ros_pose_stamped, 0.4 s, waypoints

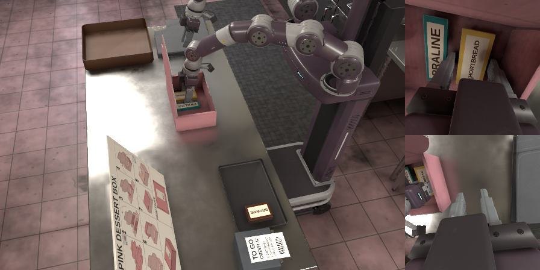R 547 -242 161, 28 5 -96, -1 -100 -6, 30. L 584 -69 18, 17 -1 -99, -2 -100 0, 62. Base. Camera 791 1061 1086, -16 -63 -76, -97 23 1
right_pose: {position: {x: 0.5473, y: -0.2415, z: 0.1610}, orientation: {x: -0.990, y: 0.008, z: -0.141, w: 0.028}}
right_gripper: {position: 0.0300}
left_pose: {position: {x: 0.5837, y: -0.0695, z: 0.0177}, orientation: {x: 0.996, y: -0.012, z: 0.086, w: 0.003}}
left_gripper: {position: 0.0623}
base: {forward: 0.0000, left: 0.0000, turn_left: 0.000}

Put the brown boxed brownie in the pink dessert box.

right_pose: {position: {x: 0.5472, y: -0.2413, z: 0.1611}, orientation: {x: -0.990, y: 0.008, z: -0.141, w: 0.028}}
left_pose: {position: {x: 0.5823, y: -0.0669, z: 0.0845}, orientation: {x: 0.996, y: -0.012, z: 0.086, w: 0.003}}
